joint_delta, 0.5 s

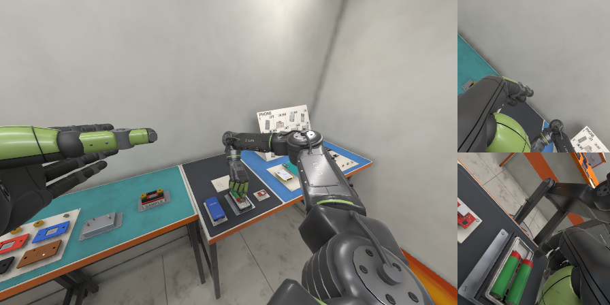R joints 97 57 -113 68 -54 106 18, 420 -393 57, 5 25 -97, -97 24 1, 52, tips 15 1 124, 15 92 125, 6 43 74, -10 41 64, -22 40 58. L joints 108 22 -52 138 -120 91 -9, 307 -75 460, 22 -97 -14, -95 -24 22, 96, tips 15 12 123, 21 -106 124, 4 -106 125, -13 -107 122, -28 -104 102. Torso joints 368. Camera 90 -62 540, 64 -56 -52, -66 -75 0

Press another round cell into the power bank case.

R546554484674446479647499t500500500i500500500m500500500r500499503l501499502 L500500500500500500500500
